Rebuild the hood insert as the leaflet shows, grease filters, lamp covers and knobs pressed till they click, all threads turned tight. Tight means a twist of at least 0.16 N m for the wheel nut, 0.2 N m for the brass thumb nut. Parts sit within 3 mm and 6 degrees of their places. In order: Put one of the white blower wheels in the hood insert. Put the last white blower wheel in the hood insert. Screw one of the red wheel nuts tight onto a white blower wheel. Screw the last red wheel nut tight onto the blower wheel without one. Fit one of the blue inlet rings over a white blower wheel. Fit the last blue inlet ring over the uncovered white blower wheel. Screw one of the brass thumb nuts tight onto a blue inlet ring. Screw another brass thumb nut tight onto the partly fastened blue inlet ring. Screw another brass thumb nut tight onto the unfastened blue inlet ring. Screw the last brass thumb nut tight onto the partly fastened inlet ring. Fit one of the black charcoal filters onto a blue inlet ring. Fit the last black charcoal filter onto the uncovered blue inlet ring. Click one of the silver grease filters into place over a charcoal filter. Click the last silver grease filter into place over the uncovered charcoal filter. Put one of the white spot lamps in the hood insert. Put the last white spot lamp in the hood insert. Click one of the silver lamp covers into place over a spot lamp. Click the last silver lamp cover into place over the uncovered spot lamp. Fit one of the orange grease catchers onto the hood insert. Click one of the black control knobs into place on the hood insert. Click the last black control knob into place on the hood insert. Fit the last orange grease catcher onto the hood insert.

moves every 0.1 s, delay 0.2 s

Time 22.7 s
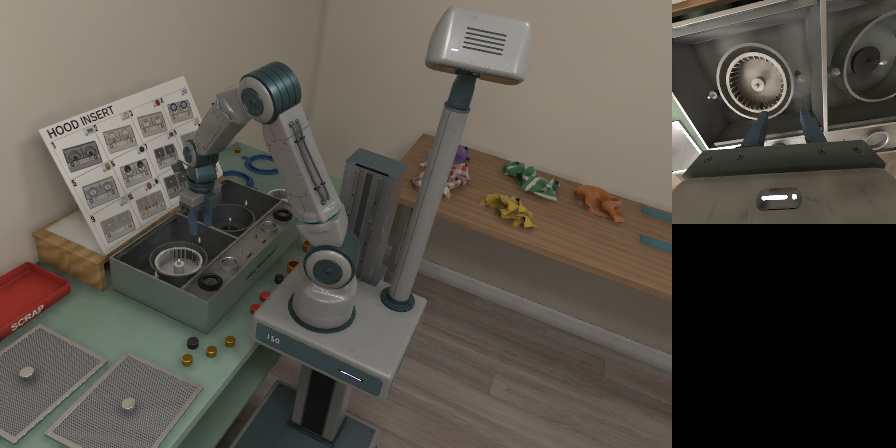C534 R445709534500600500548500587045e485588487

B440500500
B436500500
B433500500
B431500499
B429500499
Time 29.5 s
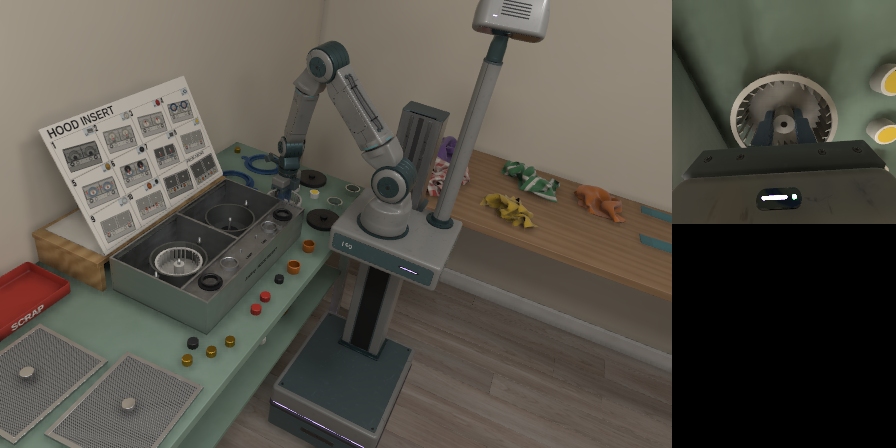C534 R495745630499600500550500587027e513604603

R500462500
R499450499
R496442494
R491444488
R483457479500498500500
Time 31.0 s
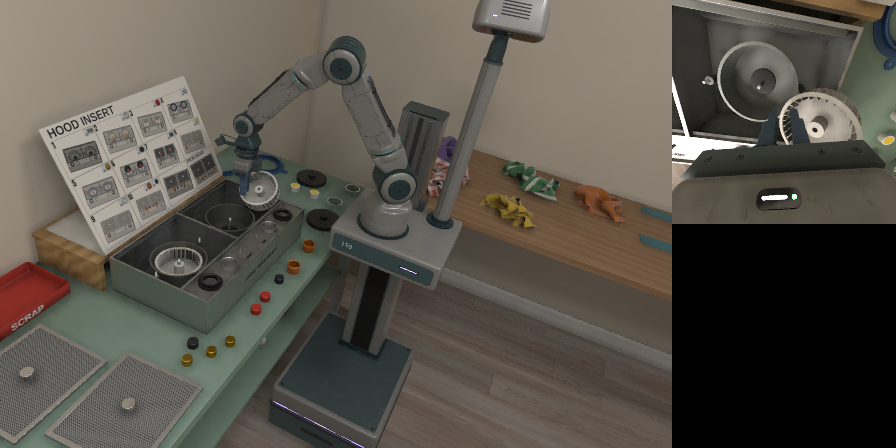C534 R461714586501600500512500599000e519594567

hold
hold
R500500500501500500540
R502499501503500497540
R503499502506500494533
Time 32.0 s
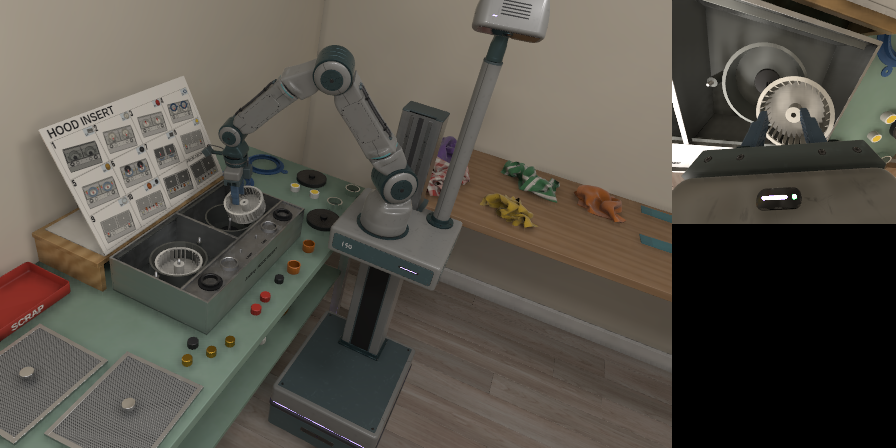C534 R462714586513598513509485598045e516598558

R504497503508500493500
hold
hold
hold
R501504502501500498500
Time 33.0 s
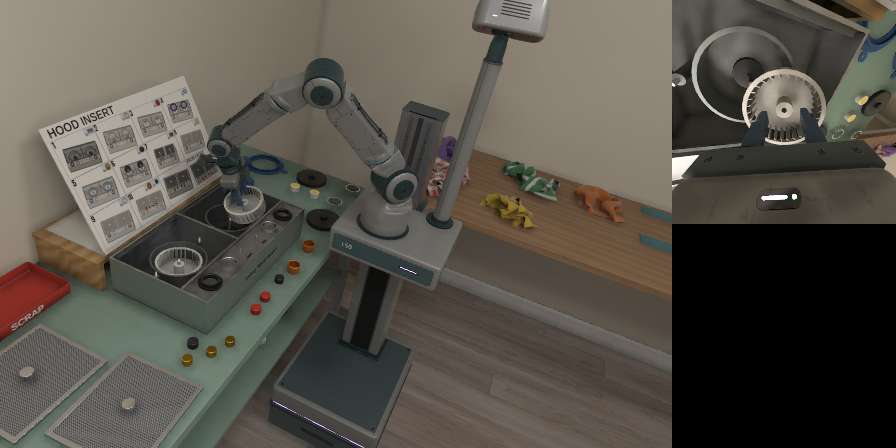C534 R464717589527592527507470595045e510604553

R503512503
R503510503
R503509503
R502506502
R501504501
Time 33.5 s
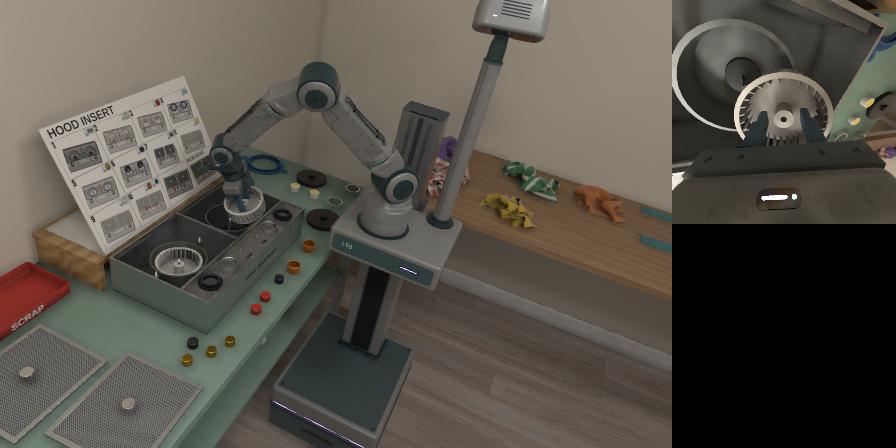C534 R466723591527592527507470595045e508606553

hold
R500501500
R500500500500500500460
R500500500500500500460
R500500500500500500469
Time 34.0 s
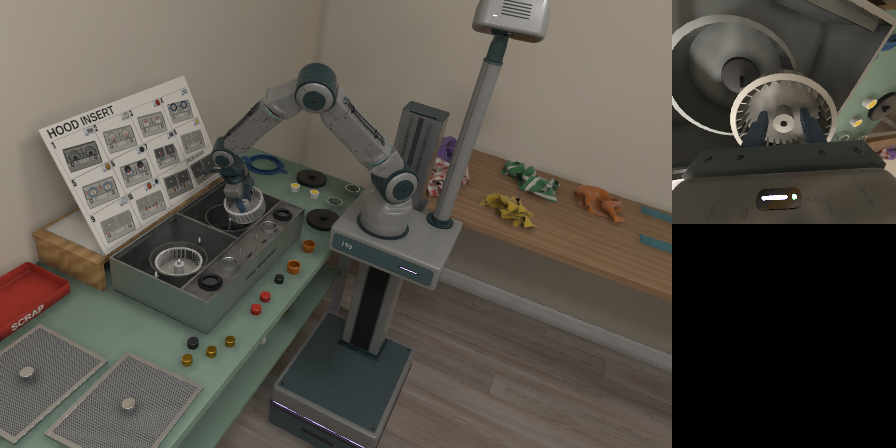C534 R466725591527592527507470595045e507607553

hold
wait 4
R500497500
R500494500
R500491500498500503500
R499489498495500505500
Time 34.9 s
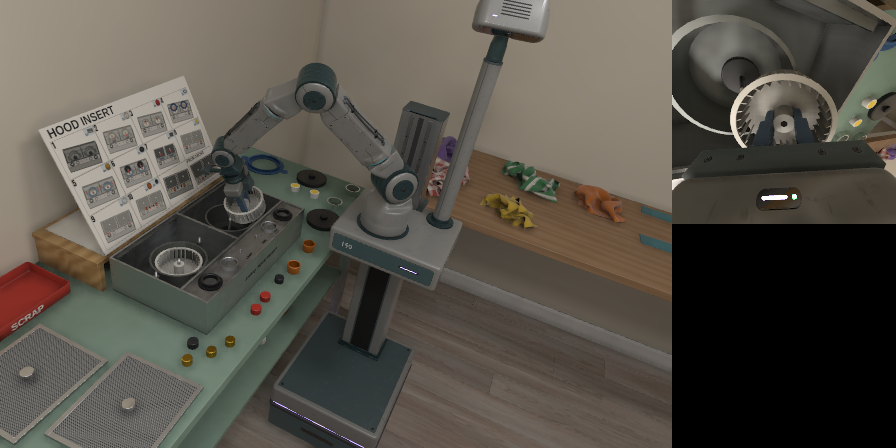C534 R466724591527592527507470595025e508606553

R496489495491500508500
R492491492488500511500
R488495487487500513500
R485499484487499513500
R485504482490499510500
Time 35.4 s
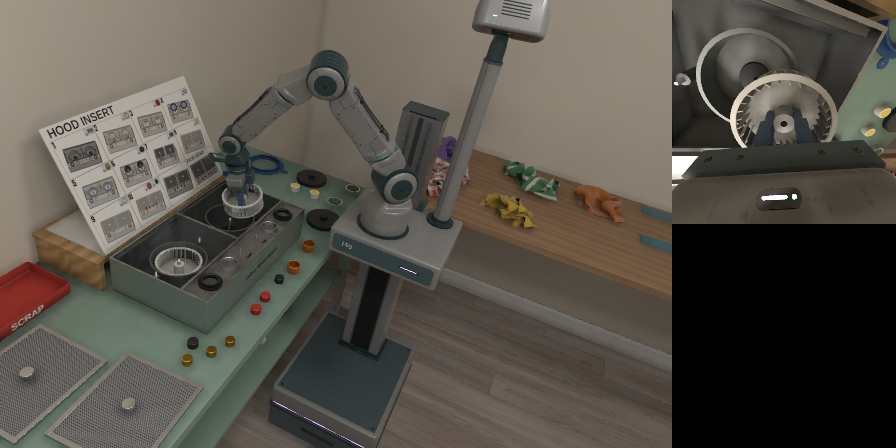C534 R463719588511599511510488599025e515598562

R486508484493500506500
R490510488496500503500
R494510494
R498506497
R500502499
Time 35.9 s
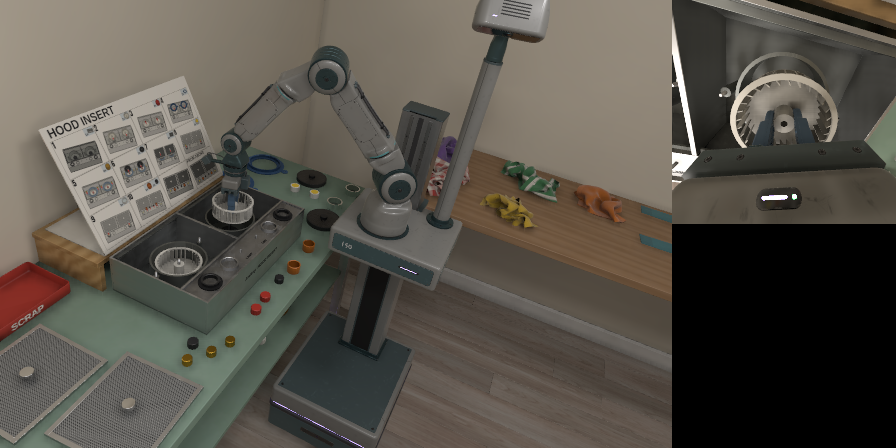C534 R457723581500600500510500600025e514598566

hold
hold
hold
R498500500501500500500
R497501501
R498503501501500500500
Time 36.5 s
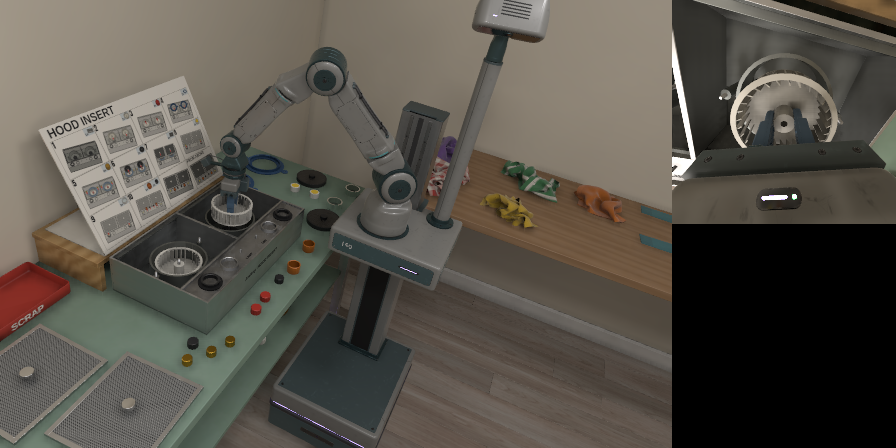C534 R457724580500600500510500600025e512599565

R499505501
R500505500
R500505500
R500505500
R500505500
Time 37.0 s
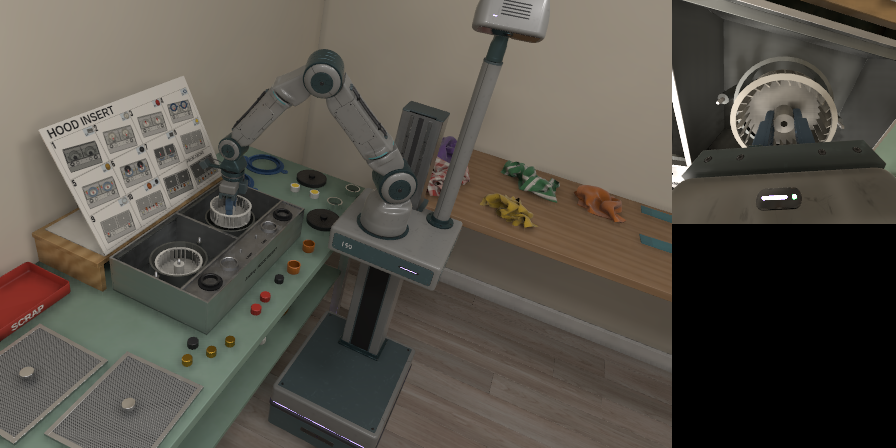C534 R456727581500600501510499600025e511601565

R500505500
R501505500
R501505500
R500505500
R500505500
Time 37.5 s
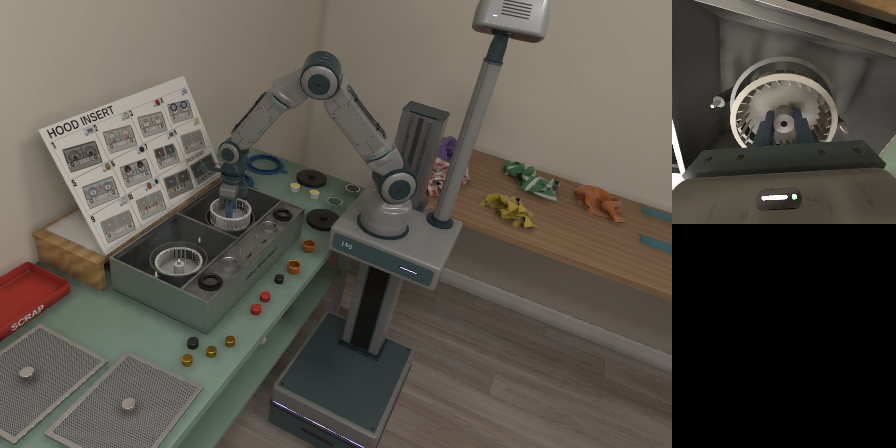C534 R456730581500600501510499600025e509602565

R500505500
R500505500
R500505500
R500505500
R500505500
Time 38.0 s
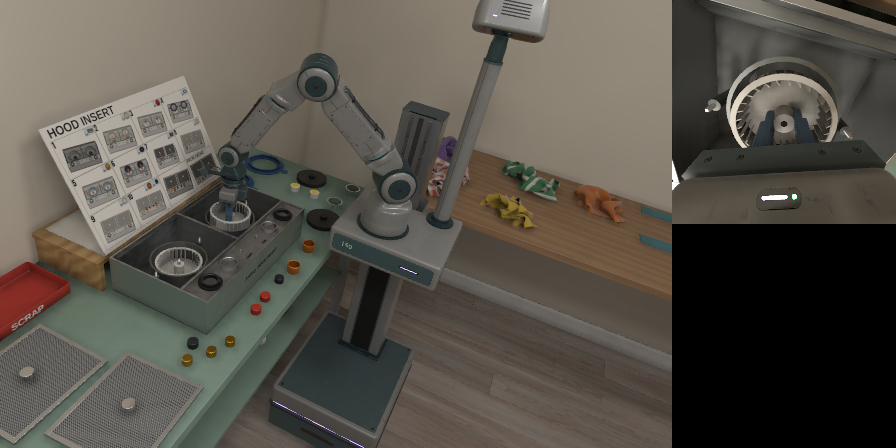C534 R456732581500600501510499600025e507604565

R500505500
R500505500
R500505500
R500505500
R500505500
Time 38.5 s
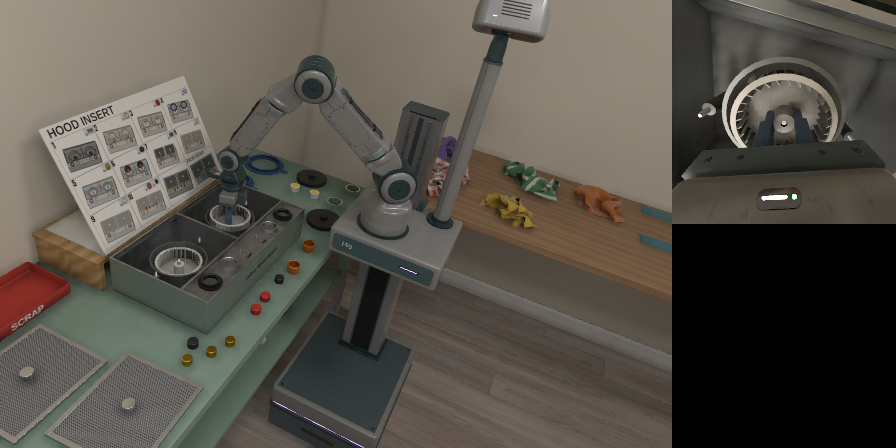C534 R456736581500600501510499600025e505606565

R500505500
R500505500
R500505500
R500505500
R500505500
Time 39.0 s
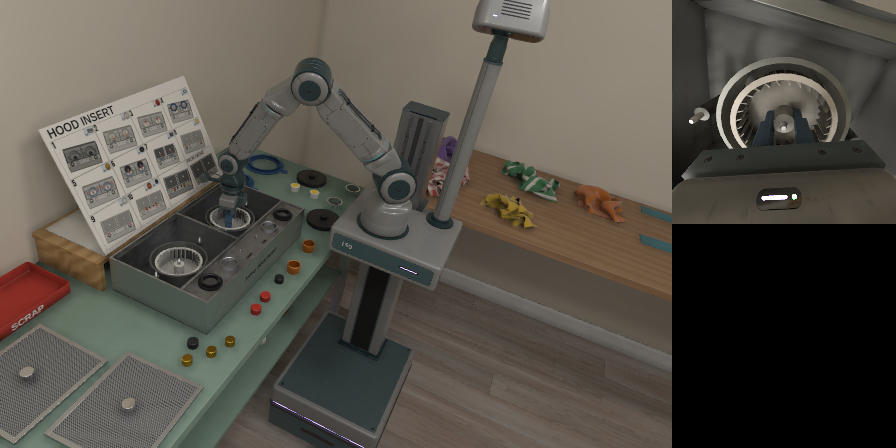C534 R456738581500600501510499600025e504607566

R500505500
R500505500
hold
R500500500
hold
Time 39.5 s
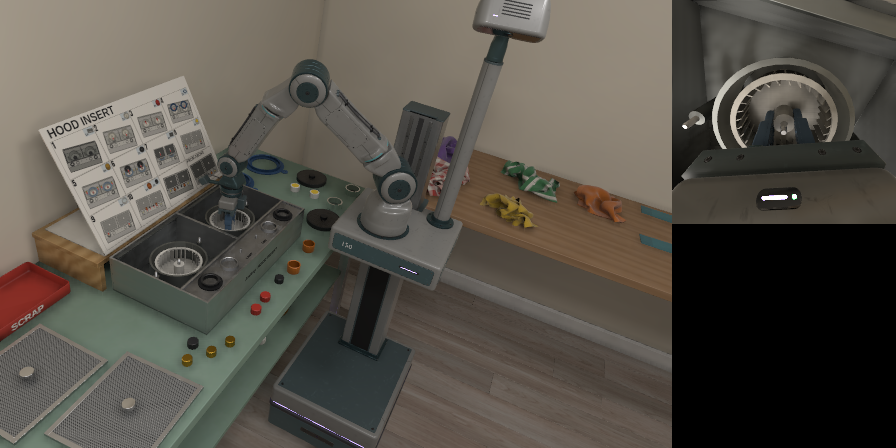C534 R456740581501600501510499600025e503609566

hold
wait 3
R501500500500500500516
hold
hold
hold
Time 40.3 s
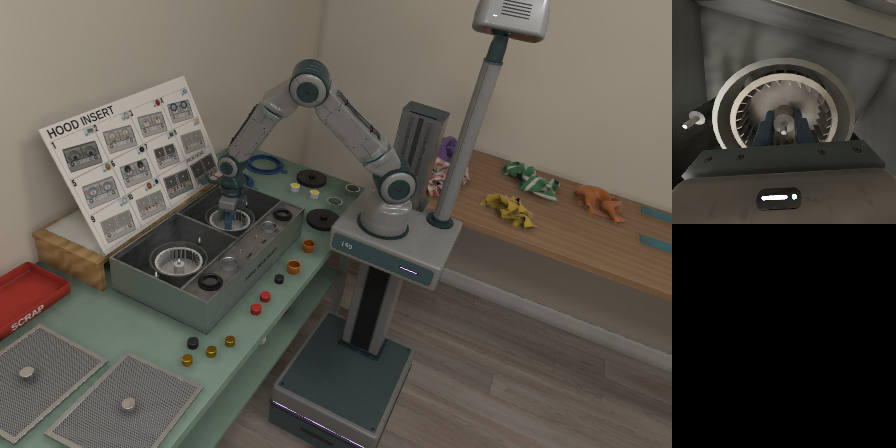C534 R456740581500600501510499600041e503608566

R500495500
R500486500
R500476499499500500500
R500467499
R501464499
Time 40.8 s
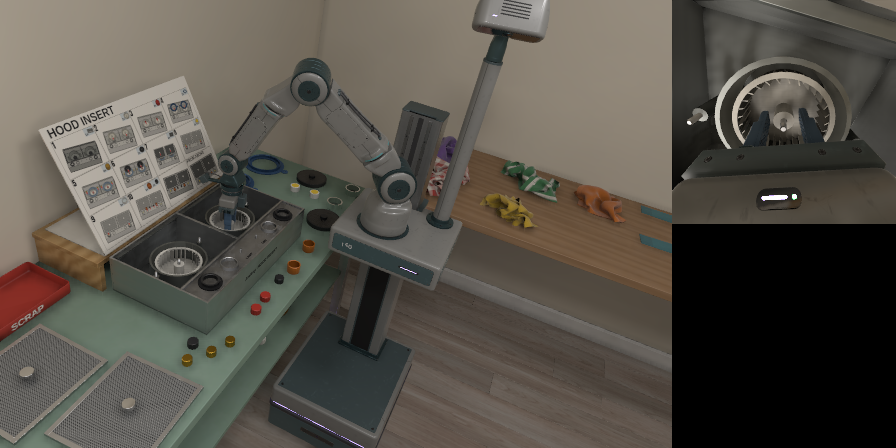C534 R456736581500600501510499600041e506605566

R502465496
R505470486
R511476471500499500500
R517483457500497500507
R521488446500495500500
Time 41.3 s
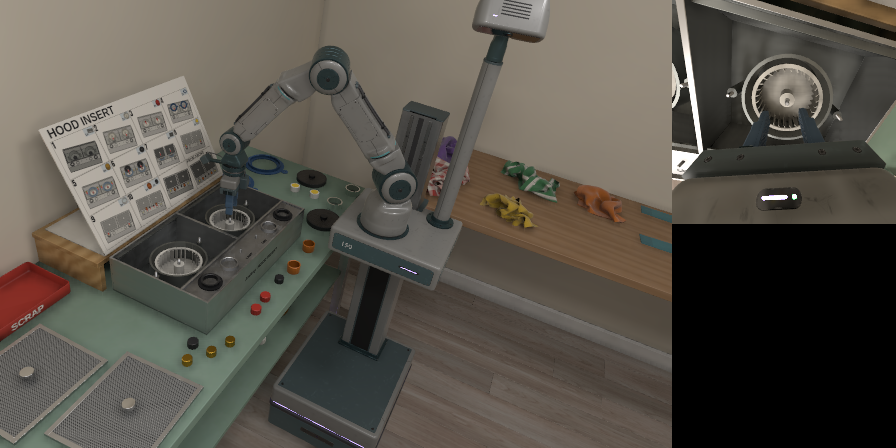C534 R458719577500600500510500600041e518595562

R523492441500494499500
R524495439500493499500
R524498439500493500500
R524499439500493500500
R524500439500492500500
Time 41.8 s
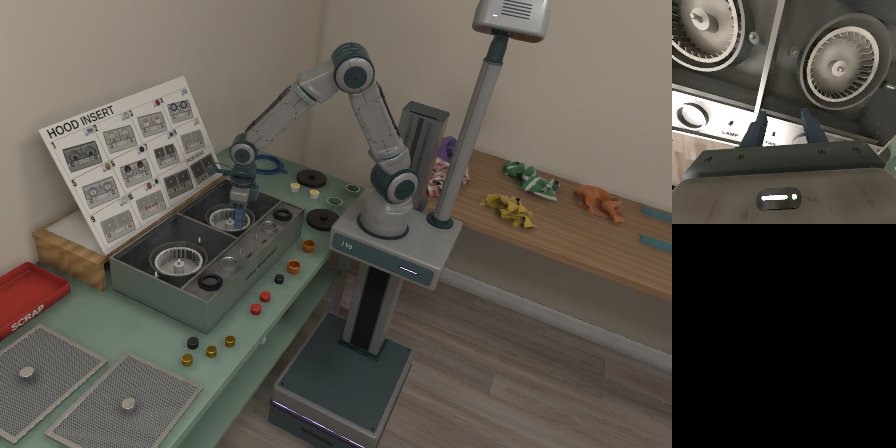C534 R468714550500600500501500600048e528591553

R524500439500492500500
R523501440500494500500
R523504440500495499500
R521510446499496499500
R517518457499497500500
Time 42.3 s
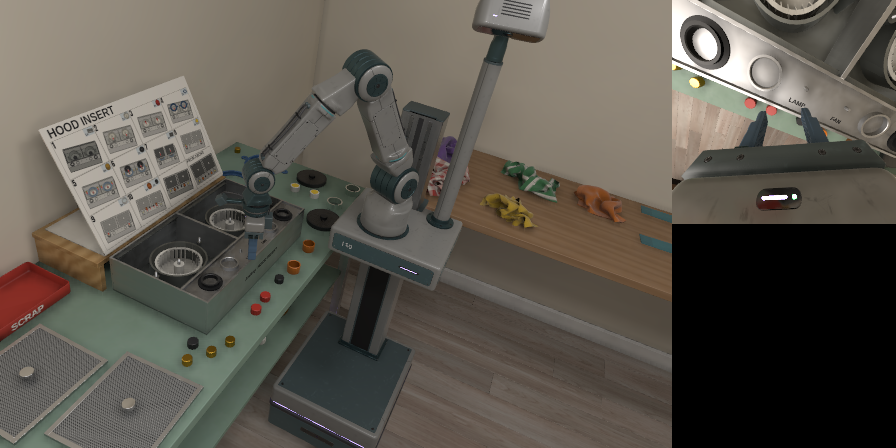C534 R482714514500600501487499599048e537592538

R511526472
R506534486
R502534495
R500527500
R500517500500500500500
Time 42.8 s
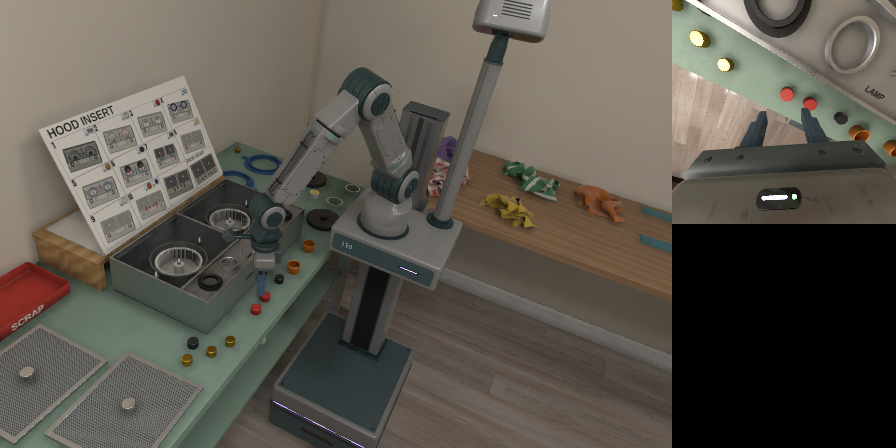C534 R489727497500600500483500599048e533600526

R500507500
hold
hold
hold
hold
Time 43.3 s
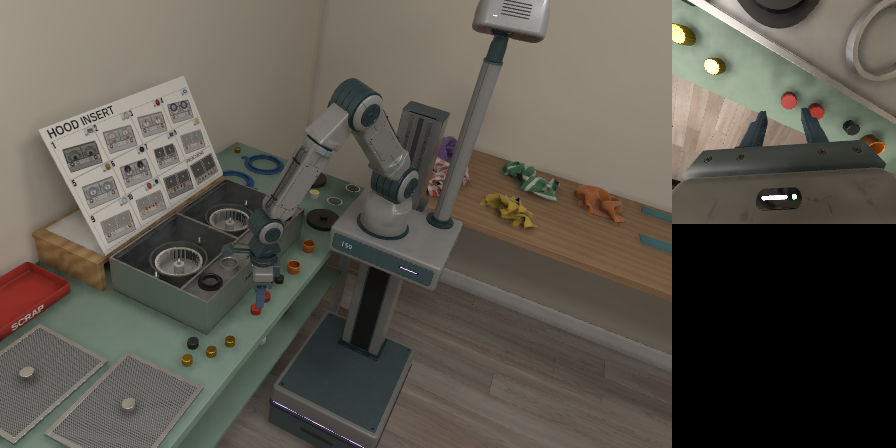C534 R489733497500600500483500599048e531602524

R499507502500511500500
R497513504499523500500
R497518504500533500500
R497519505500538500500
R498518503500528500500
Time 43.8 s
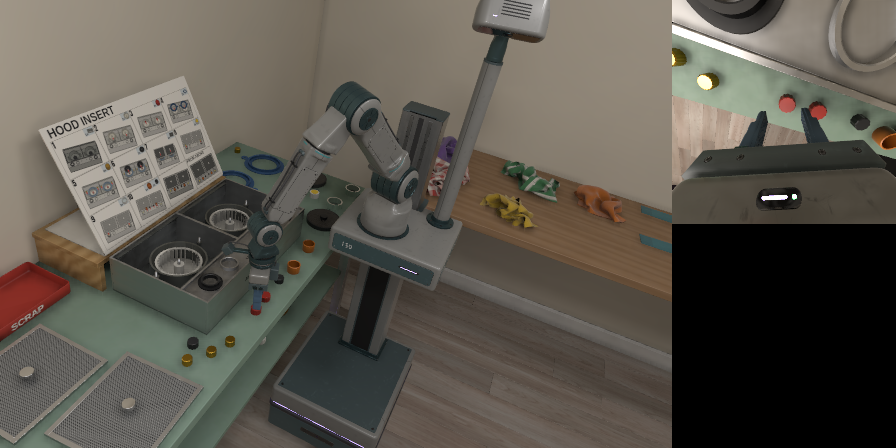C534 R488737498500600500506500600048e530604523

R499516502500513500500
R499514501500504500500
R500512500
R500507500
R500503500500500500460
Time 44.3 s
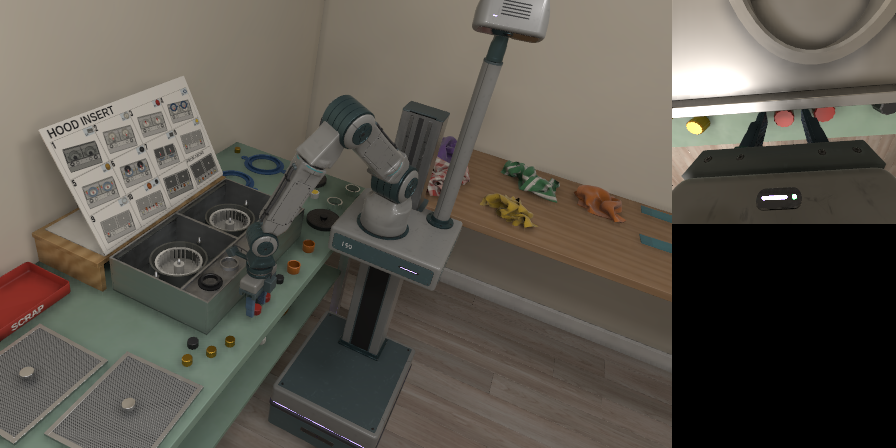C534 R487746499500600500539500592048e527611517

R500500500500500500460
R501500500500500500466
hold
hold
hold
hold
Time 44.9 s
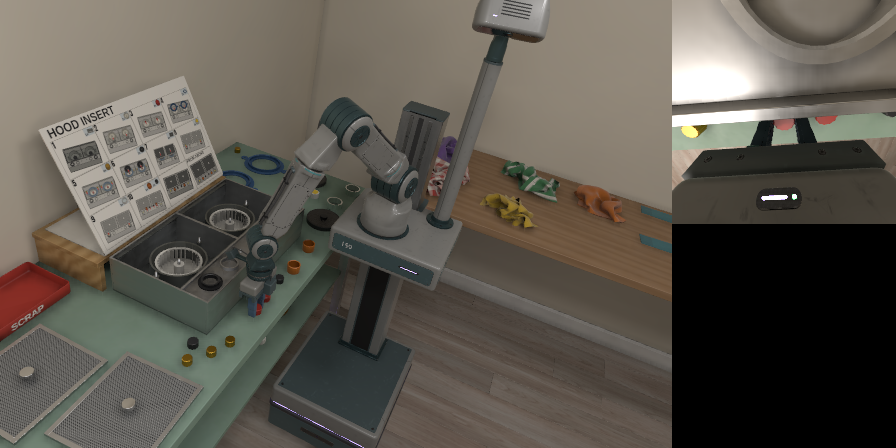C534 R487747499500600500539500592028e526612516

hold
R499491500
R499480500
R500465500
R500454500
R500445501
R497444502500499500500
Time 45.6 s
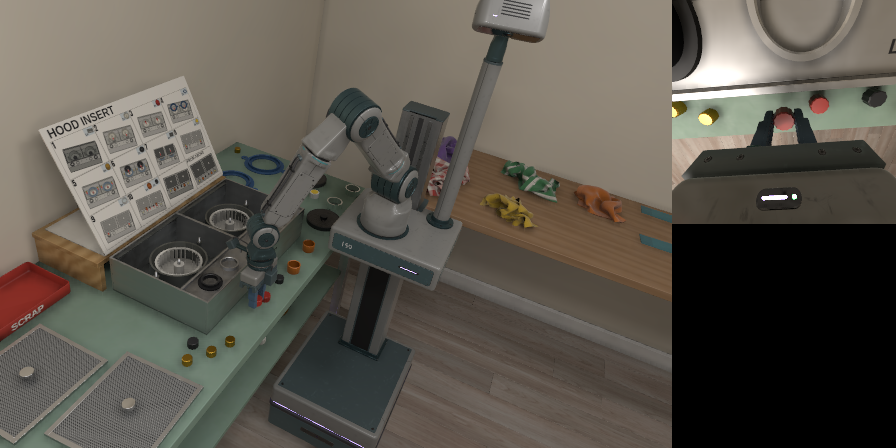C534 R487733499500600500539500592028e533603521

R489454506500492500500
R479468509500484500500
R471484512500472500500
R468495513500462500500
R470500513500458501500
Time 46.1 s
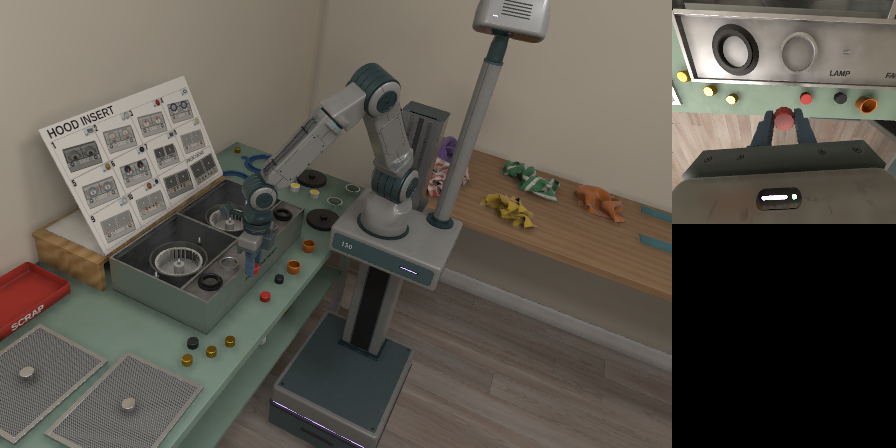C534 R479712503500600499516501599028e538594531

R473500512500458501500
R476500511500457501500
R477500510500457500500
R477500509500457500500
R478500509500457501500
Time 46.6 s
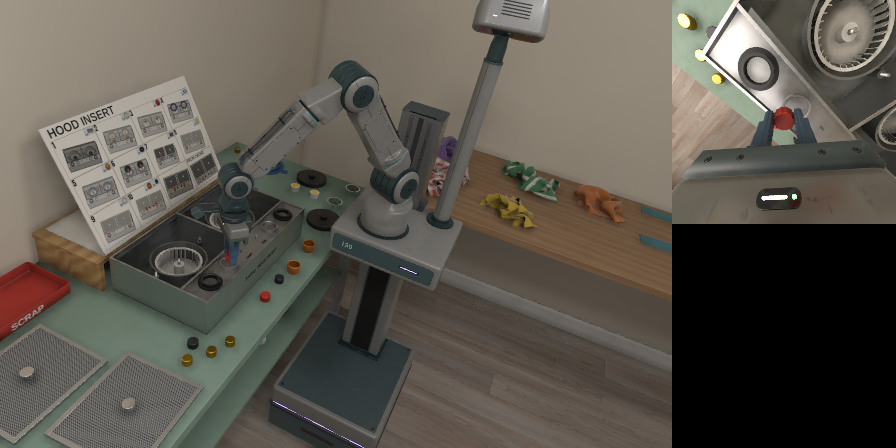C534 R465712509500600500441500580028e526597538

R480500509500457501500
R480500509500457501500
R479501509500457500500
R479502510500457500500
R479502510500457500500
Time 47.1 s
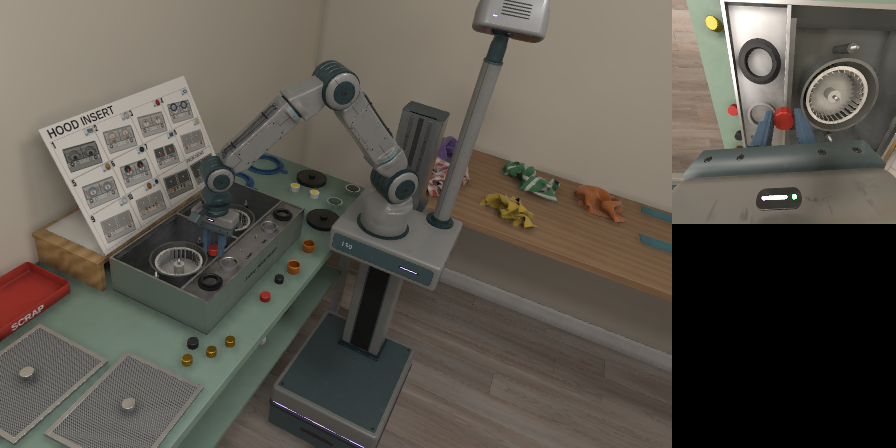C534 R453712514500600500401500512028e516601546

R479502509500457501500
R478503509499457501500
R477506510499457500500
R476509511500458500500
R475512511500458501500
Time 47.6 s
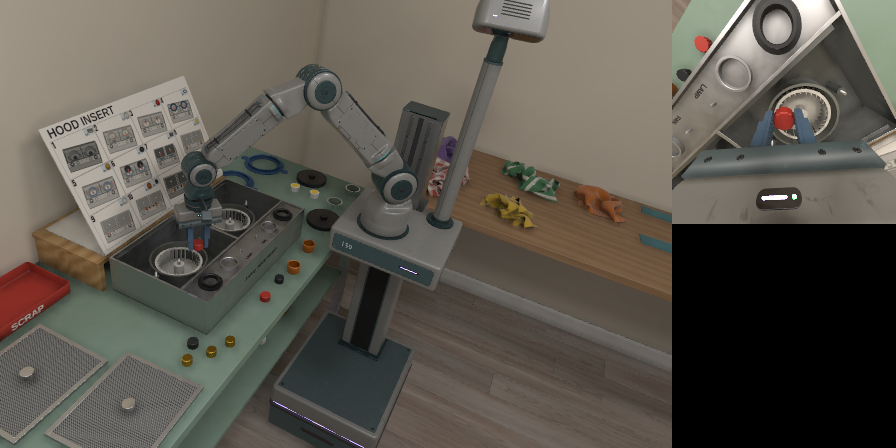C534 R443714518500600500418500443028e508606553

R478519510500460501500
R481526509500465501500
R489526505500478501500
R496519501500490500500
R500510500500497500500
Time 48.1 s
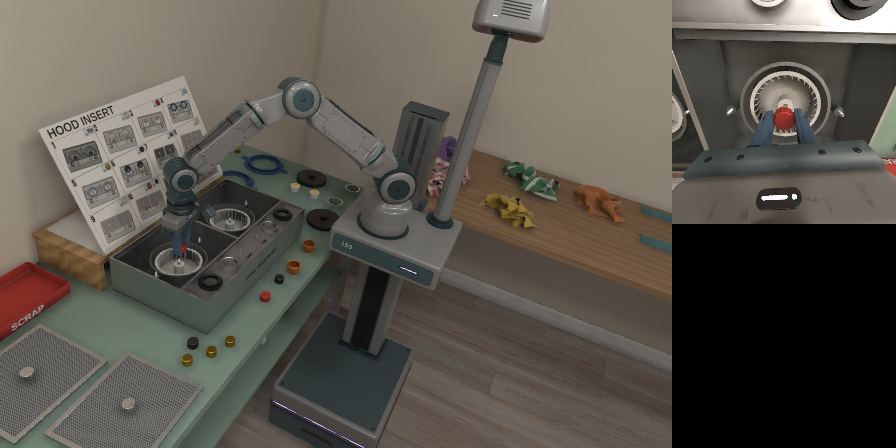C534 R431725524500600500476500403028e495619561

hold
R500500500
hold
hold
hold
R500501499
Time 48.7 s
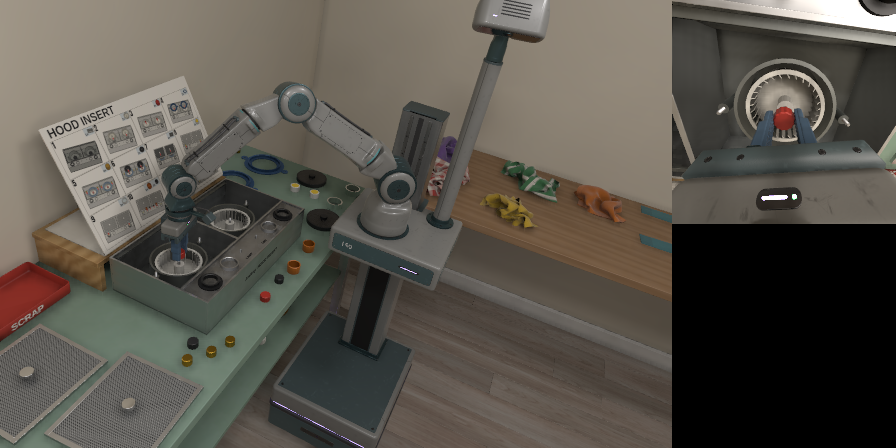C534 R431728524500600500479500402028e494621561

R500503499
R499505499
R499505499
R500505500
R501506500
R500506500
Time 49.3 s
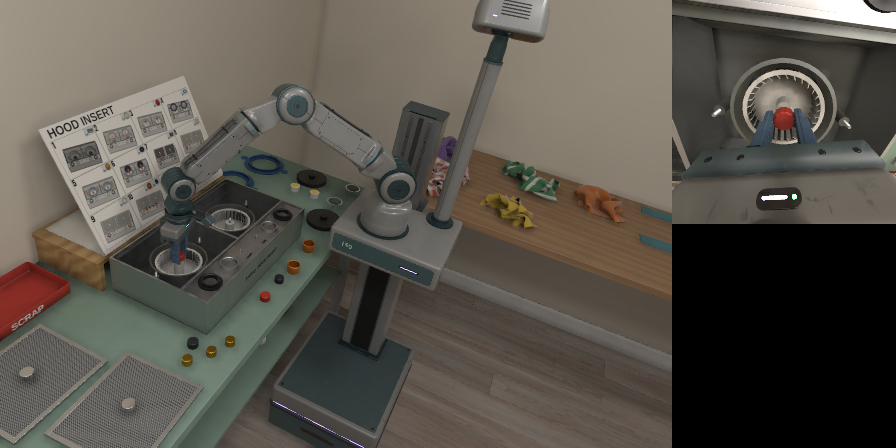C534 R431730523500600500479500402028e493622560

R500506500
R500506500
R501506500
R500504500
hold
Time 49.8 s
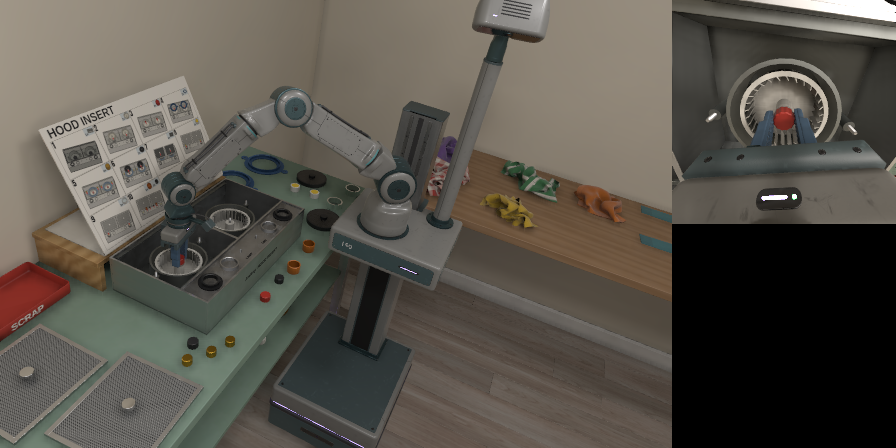C534 R431733523500600500479500402028e492624560

hold
R500503499500523499500
R501502499500546499500
R501502499500555500500
R501502499500556499500
R501502500500556499500
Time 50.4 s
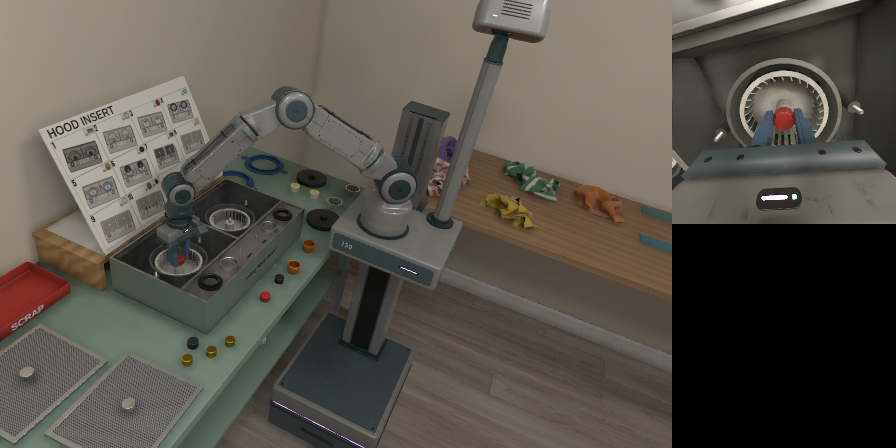C534 R430733523500600500432500427028e494622555

R501502500500556499500
R501502500500556499500
R502502500500556499500
R502502499500556499500
R502502499500557499500
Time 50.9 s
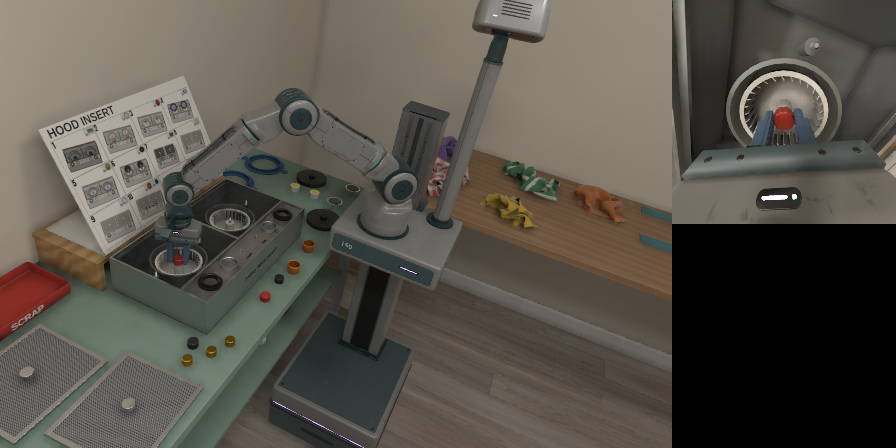C534 R430733523499600500402499521028e497622546

R503502499500557498500
R503502499500556498500
R503502499500556498500
R503502498499556499500
R504502498499556499500
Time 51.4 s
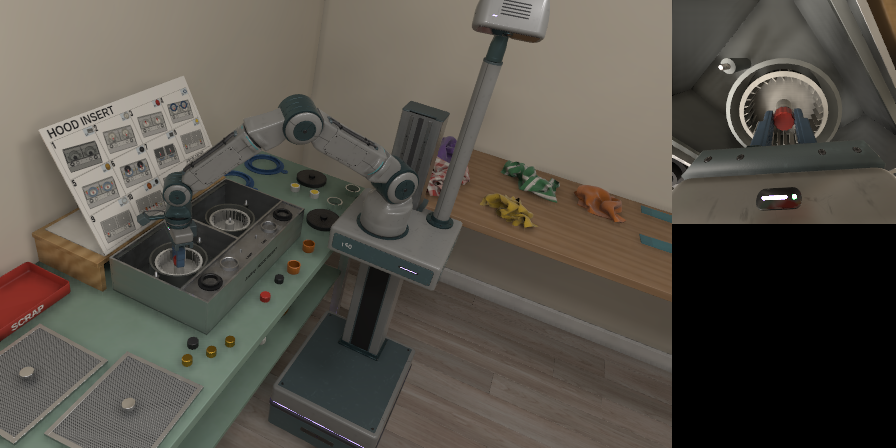C534 R430733524499600501469499595028e500623537

R504502498499556499500
R504503498499556499500
R504503497499556498500
R504503497499557499500
R503503497499557499500
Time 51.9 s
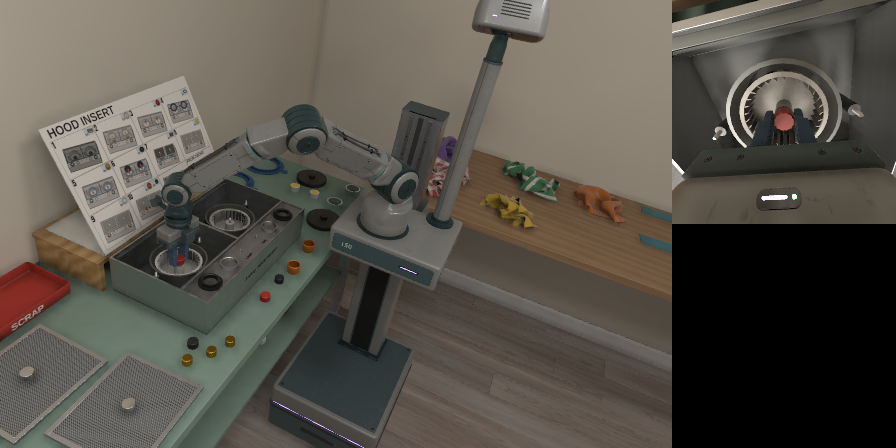C534 R430733524499600501558500582028e503625530

R503503496499556499500
R503503496499556499500
R503503496500556499500
R503503496500552499500
R502503496500533499500
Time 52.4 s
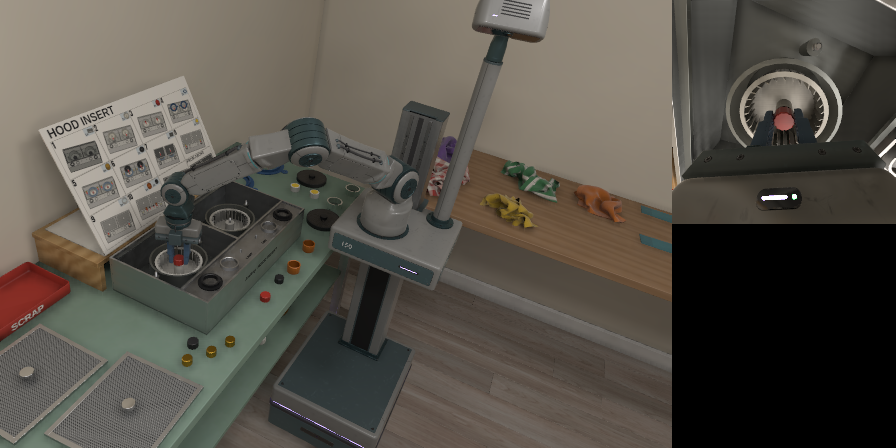C534 R430733524500600500600500491028e506629522

R502503496499512499510
R502503496499502499506
hold
hold
R501500499500496500500
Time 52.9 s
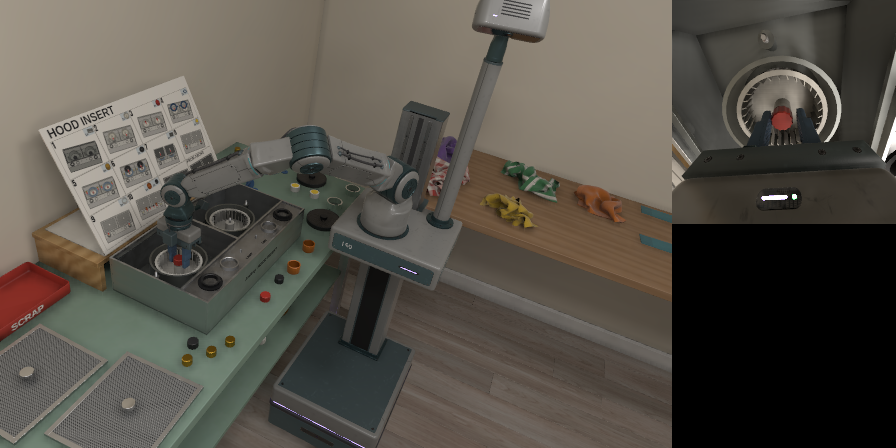C534 R430733523500600500588500453035e507632518

R501500499500477500500e500498502
R501500499500457500500
R501500499500447500500
R501500499499445500500
R500499499499445500500
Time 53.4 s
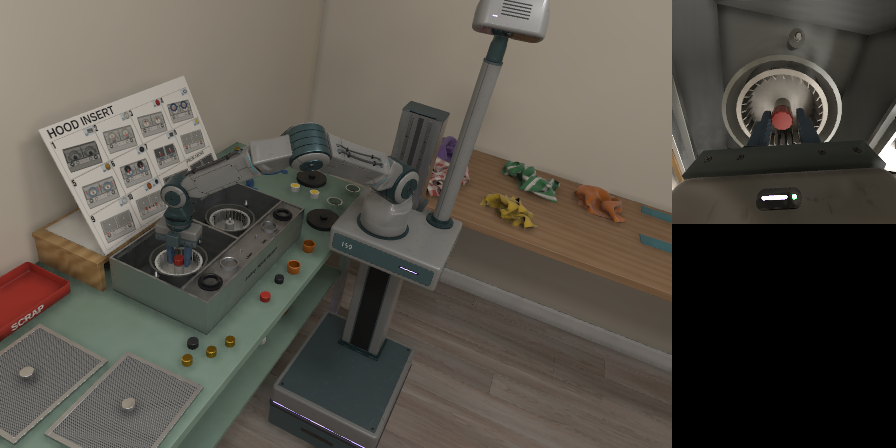C534 R431734523500600501600500504035e506630521

R500499501500446500500
R499499501500446501500
R500500500499445500500
R500500500500445500500
R500499500500446501500
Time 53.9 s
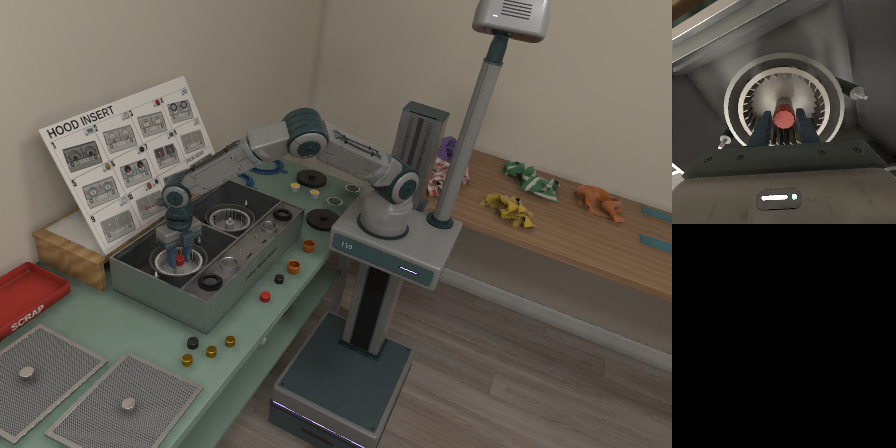C534 R431734523500600500548500587034e503625529

R501500500500446500500
R500499500500446500500
R499500500499445500500
R499500500499445500500
R500500500500446501500
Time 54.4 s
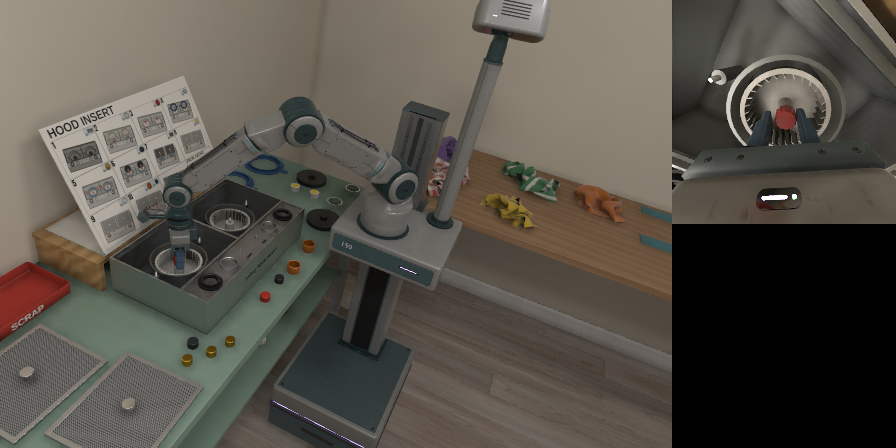C534 R431734523500600500451500587035e500623539

R500500500500446501500
R500500500500446500500
R500499500500446500500
R500500500500446500500
R500500500499445500500
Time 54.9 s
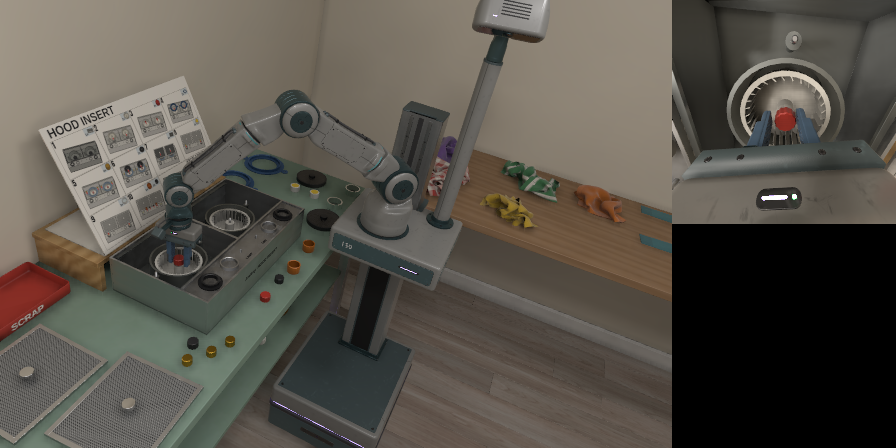C534 R431734523500600500400500504034e496622548

R500500501499445500500
R500500501500446501500
R501500500500446501500
R501500500500446500500
R500500501500446500500
